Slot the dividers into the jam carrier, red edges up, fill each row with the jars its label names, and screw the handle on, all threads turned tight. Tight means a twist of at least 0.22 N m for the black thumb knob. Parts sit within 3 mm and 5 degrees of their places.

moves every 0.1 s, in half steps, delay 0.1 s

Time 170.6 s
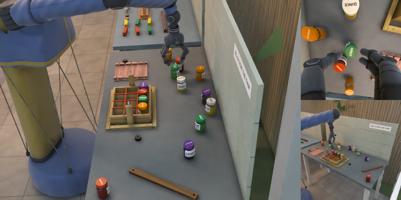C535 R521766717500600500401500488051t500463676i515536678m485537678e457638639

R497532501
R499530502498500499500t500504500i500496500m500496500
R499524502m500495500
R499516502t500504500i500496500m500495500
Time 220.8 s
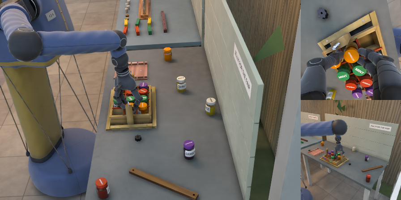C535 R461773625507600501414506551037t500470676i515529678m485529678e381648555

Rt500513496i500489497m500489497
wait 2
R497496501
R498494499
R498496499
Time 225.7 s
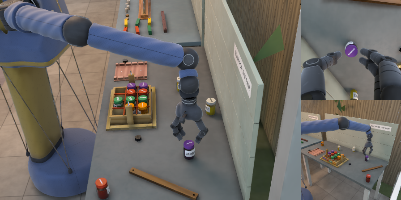C535 R526765553500600499414500551052t500462676i515536678m485536678e424651583

R498530504
R497530501t500504500i500496500m500496500
R497524501i500495500m500495500
R498514504t500504500m500495500
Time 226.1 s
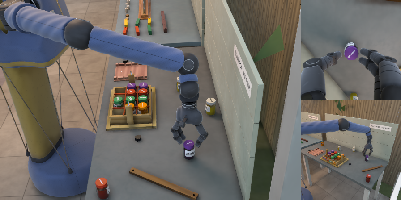C535 R526772553500600499414500551050t500462676i515535678m485535678e425654583

R498504504t500504500i500496500m500496500
Ri500498500
Rm500499500
Rt500504500i500496500m500495500
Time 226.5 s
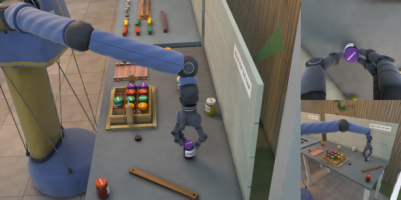C535 R526774553500600499414500551039t500468676i515530678m485530678e425656583

Rt500499500
Rt500501500i500499500m500499500
Rt500506498i500497499m500497498
Rt500513497i500494498m500494498
Rt500515496i500491497m500490497
Rt500513496
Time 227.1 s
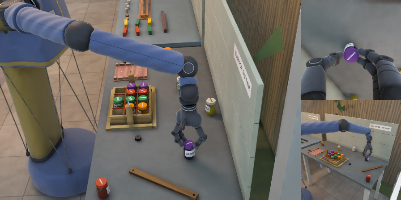C535 R526774553500600499414500551036t500470676i515529678m485528678e425656583

Rt500513496i500489497m500489497
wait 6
R498476504
R494454508
R484430525500502500500
R471420544e463440480
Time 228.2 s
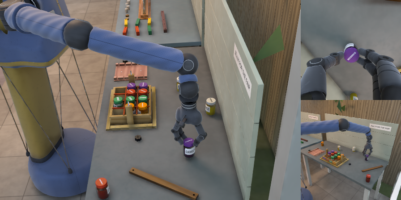C535 R526770553500600499414500551035t500470676i515529678m485528678e423653582

R461424564500502500500
R450438578
R444454586502502501500
R442464590502504501500
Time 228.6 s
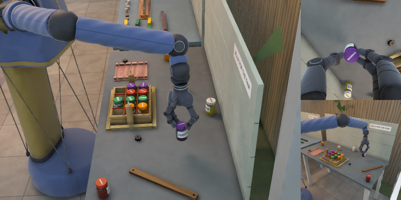C535 R518755565500600498415501552035t500470676i515529678m485528678e412640575

R440474594
R440480595503502504500
R439486593503502504500e467486485
R440488595502504501500e471488486
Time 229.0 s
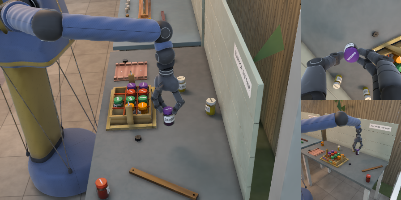C535 R505749584500600498416501554035t500470676i515529678m485528678e400636568

R438492595e475492488
R438492595e482482496
R440492595503502504500e488468503
R439492597503504504500e493472506
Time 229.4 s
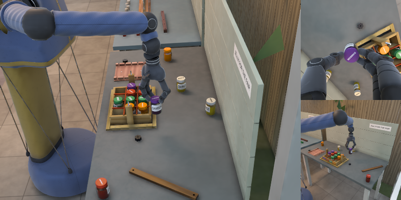C535 R491747604501600498417502555035t500470676i515529678m485528678e394632565

R439492597
R438494595502502501500
R438494595502502501500
R438494595501504503500e508492506
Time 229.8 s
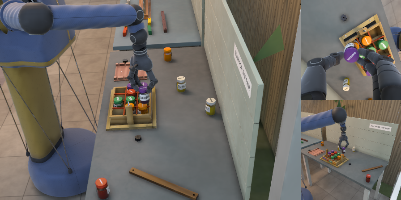C535 R478745624501600498418501557035t500470676i515529678m485528678e392628566

R440494595e515488511
R440494595502502501500e516490512
R438498595504502502500e523492517
R438498595503502504500e530492521
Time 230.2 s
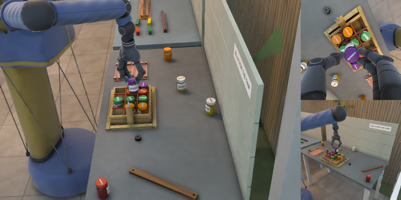C535 R464744644501600498419502559035t500470676i515529678m485528678e395626568

R440502595501502503500e539494525
R440506594502502501500e542494529
R450512578502502501500
R461516559501502503500
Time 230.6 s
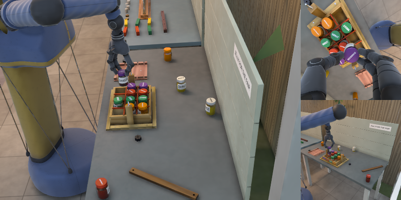C535 R451745663501600499420502560035t500470676i515529678m485528678e403623574

R479516534
R491514514
hold
hold
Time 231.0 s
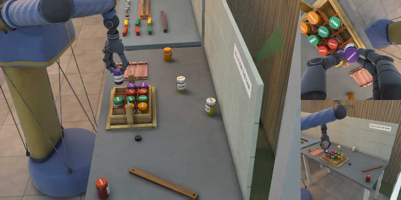C535 R445748671500600499421501561035t500470676i515529678m485528678e409625578

R500498504
hold
hold
hold
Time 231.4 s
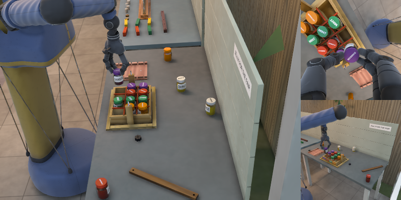C535 R445749671500600499421500561035t500470676i515529678m485528678e409625578

R499500502
hold
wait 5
R499518502
R498540504
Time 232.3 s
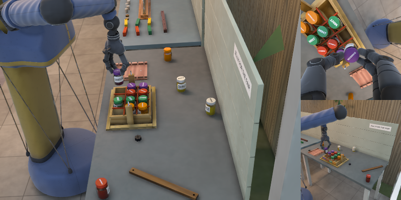C535 R445749671500600499421500561035t500470676i515529678m485528678e409625578

R498550504501502498500e514534498
R500552504e512530497
R498550504
R499546502500500500500
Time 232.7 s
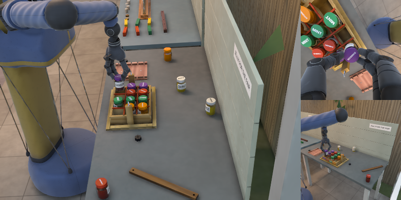C535 R446759671500600499421500562035t500470676i515529678m485528678e413632578

R499544502
R497544501
R496532503
R498518504t500510497i500492498m500492498
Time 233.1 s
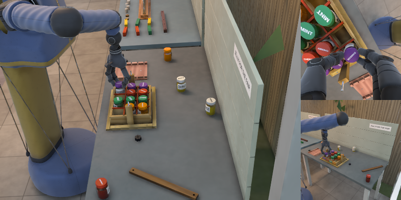C535 R446770671500600499421500562035t500470676i515529678m485528678e416640578

Rt500503499i500497499m500497499
R499500502t500499500i500501500m500501500
Rt500498500i500502500m500502500
Rt500498500i500502500m500502500
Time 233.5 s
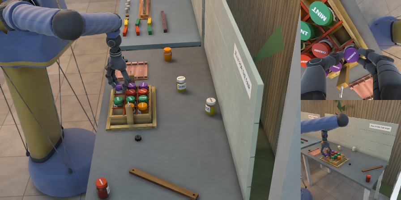C535 R446772671500600500421500561038t500469676i515530678m485529678e417642578

Ri500502500m500502500
hold
Rm500502500
Rt500499500
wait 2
R499480502
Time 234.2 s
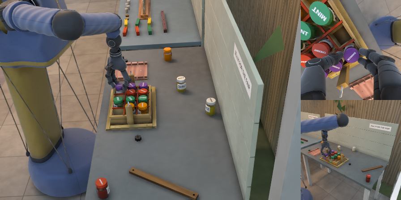C535 R446772671500600500421500562043t500467676i515532678m485532678e417642578

R499458502t500496500i500504500m500504500e486464498
R499434506
R505416513
R518414528i500502500
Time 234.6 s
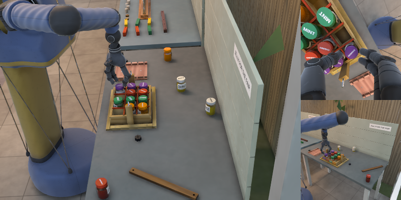C535 R446764671500600500421501562049t500464676i515535678m485535678e414635578

R531424546e520444538
R546450566e548456558
R557476582e570478573
R561498591e580496580
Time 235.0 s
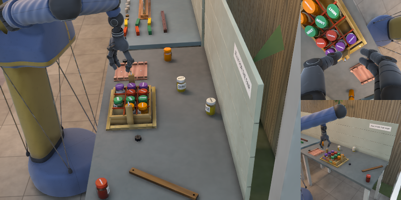C535 R452748681500600500421501562051t500463676i515536678m485536678e418624586

R561510591e577506580
R559514590e573510581
R560512588e566512580
R561512591e563512583
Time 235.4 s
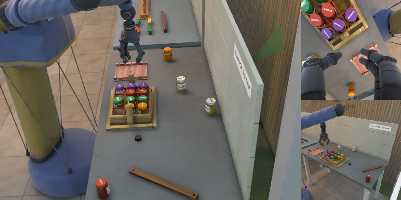C535 R465749700499600499421500562051t500463676i515537678m485536678e435624605

R561514591e558514583
R562512589e554516583
R560512588e549518583
R559512590e546516586
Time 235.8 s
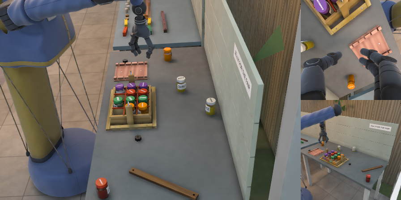C535 R479752720499600499421500562051t500463676i515537678m485536678e448626625

R561512591e542516588
R561512591e538518589
R560514588e534520591
R562514589e531518594
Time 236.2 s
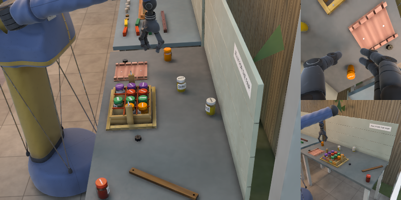C535 R492755740499600499421500562051t500463676i515537678m485536678e457630646

R562514589
R560516588
R557522585
R545530568
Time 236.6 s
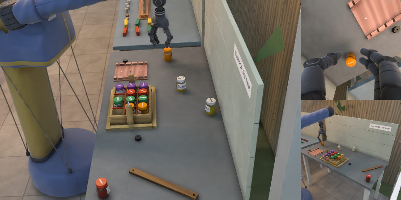C535 R505758760499600499421500562051t500463676i515537678m485536678e463635668

R531534546
R517528521
R505516504
R500506500
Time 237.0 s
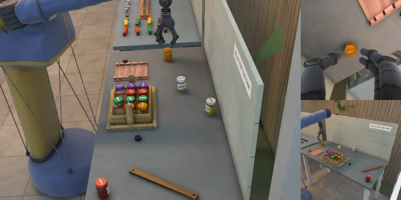C535 R513765771499600499421500562051t500463676i515537678m485536678e465641681

hold
R497500501
hold
hold
hold
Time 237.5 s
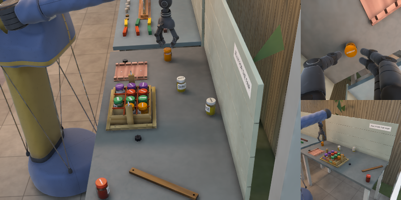C535 R513766771500600499421501562051t500463676i515537678m485536678e466642681

hold
R498500499
hold
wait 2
R498510499
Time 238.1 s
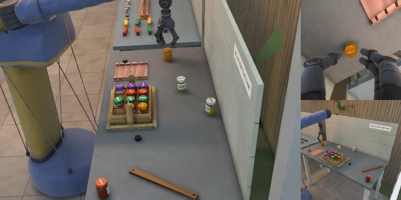C535 R513766771500600499421501562051t500463676i515537678m485536678e466642680

R497524496e503512504
R499532497e503514504
R498530499t500504500i500496500m500496500
R497524501i500495500m500495500
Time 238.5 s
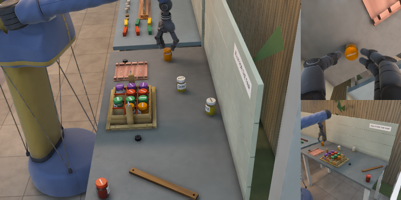C535 R513771770500600499421501562051t500463676i515536678m485536678e466643681

R497516501t500504500m500495500
Rt500500501i500499500m500499500
Rt500504499i500497499m500497499
Rt500503500i500497500m500497500
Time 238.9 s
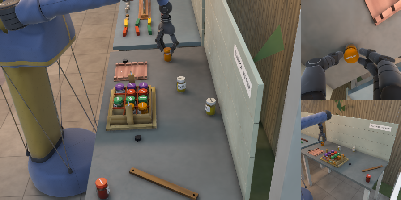C535 R513774770500600499421501562043t500466677i515532678m485531678e466646681

R499500502t500505500i500496500m500496500
Rt500499501i500497501m500501501
Rt500498500i500496500m500501500
Ri500495500
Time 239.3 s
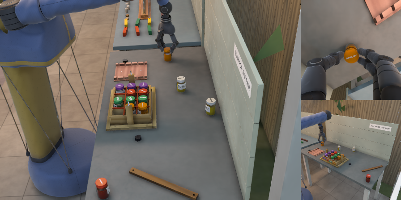C535 R513774770500600499421501562039t500468677i515529678m485531678e466646681

Rt500504499i500499499m500497499
Rt500509498i500497499m500494499
hold
Ri500495499m500495499
Rt500508498i500494498m500493498
Rt500509498i500493498m500492498
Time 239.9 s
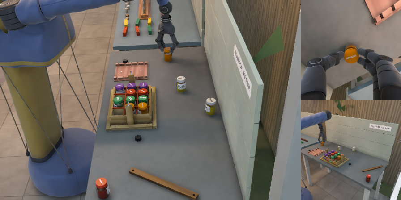C535 R513774770500600499421501562036t500469676i515527678m485529678e466646681

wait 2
R496480498500496500500
R494458495500492500500
R489434481500486500500t500510497i500493498
R479422464500480500500
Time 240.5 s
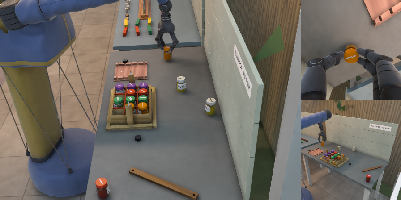C535 R512770770500600500419501559036t500470676i515527677m485529678e466643680

R472422443500478500500t500511497i500492498m500491498
R463432427500476500500t500513496i500491497m500490497e472436423
R459444419499476502500i500490497m500489497e469442417
R457454413499476502500e468452414
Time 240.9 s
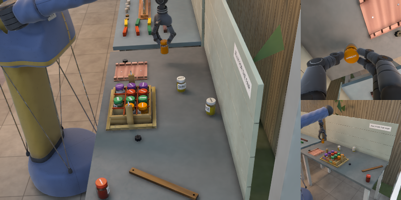C535 R507754758501600500411501545035t500470676i515527677m485529678e461629666

R456464411499476502500e464458412
R452470409501478503500e460464411
R452474409499478502500
R453476407499476502500
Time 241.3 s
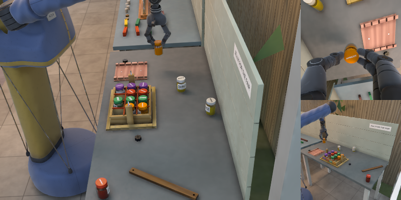C535 R498746738501600500404501529035t500470676i515527677m485529678e454619646

R452478409499476502500
R451482406499476502500e449474421
R453482407499476502500e444474421
R452482409499478502500e442478422
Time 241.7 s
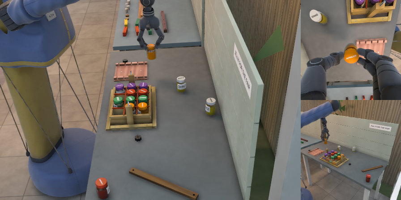C535 R488741717501600500401501511035t500470676i515527677m485529678e443613626

R452482409499478502500e439482423
R454482410499476502500e436484424
R454480410499476502500e431484426
R454482410497478501500e428486427
